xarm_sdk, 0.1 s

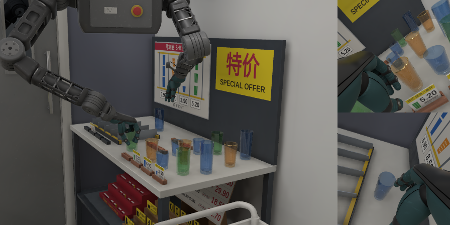R 194 -283 189, -13 20 -97, 99 -2 -14, 96, tips 15 -12 123, 21 106 124, 4 106 125, -13 107 122. L -185 -19 94, 7 -23 -97, -26 94 -24, 15, tips 15 -32 124, 24 -62 126, 6 -61 125, -10 -40 66. Base. Camera -1637 226 519, 94 -26 -20, -26 -96 1
right.set_servo_cartesian([194.2, -283.3, 188.6, -171.8, -11.6, 87.3])
right.set_gripper_position(850)
right.move_thumb(15.0, -12.0, 123.1)
right.move_index(21.1, 105.7, 124.2)
right.move_middle(4.0, 106.3, 125.3)
right.move_ring(-12.5, 106.7, 121.6)
left.set_servo_cartesian([-185.0, -18.9, 93.7, -166.1, 0.6, -164.5])
left.set_gripper_position(129)
left.move_thumb(15.2, -32.0, 124.3)
left.move_index(23.7, -61.9, 125.6)
left.move_middle(6.1, -61.4, 125.1)
left.move_ring(-9.9, -40.4, 65.7)
base.move(0.0, 0.0, 0.0)

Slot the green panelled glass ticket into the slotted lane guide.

right.set_servo_cartesian([194.8, -283.4, 188.9, -171.8, -11.6, 87.3])
left.set_servo_cartesian([-196.7, -21.0, 84.4, -165.9, 0.0, -164.5])
left.set_gripper_position(130)
left.move_thumb(15.2, -32.2, 124.3)
left.move_index(23.7, -61.8, 125.6)
left.move_middle(6.1, -61.5, 125.1)
left.move_ring(-9.9, -40.4, 65.8)
